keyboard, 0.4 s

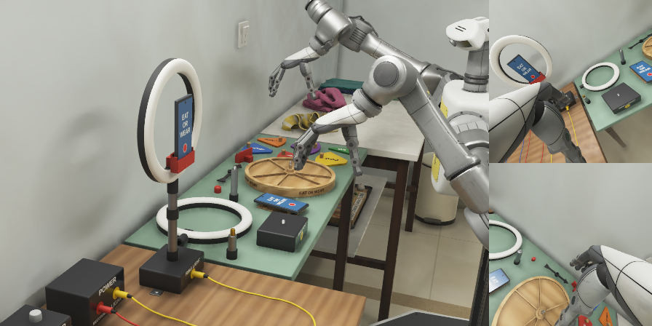R 162 418 1828, 0 100 0, -97 0 26, 104, tips 9 -10 133, 25 112 135, 7 113 135, -11 113 131. L 198 436 1244, 0 100 0, 97 0 -26, 104, tips 9 10 133, 25 -112 135, 6 -113 135, -11 -113 131. Base. Camera 1490, 1 33 94, 100 -4 0

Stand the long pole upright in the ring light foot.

L> a9 f7 w19 i3 e3 x9 thumb 1 -7 1 index 0 7 1 middle 0 7 0 ring 0 7 0
